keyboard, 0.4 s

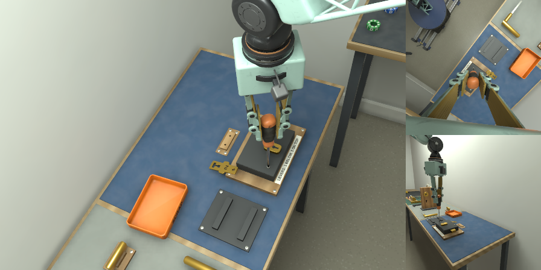R 46 769 542, 0 100 -1, -100 0 -5, 32. Camera 990, -11 82 57, 99 13 0

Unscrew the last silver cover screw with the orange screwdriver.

> q36 x31
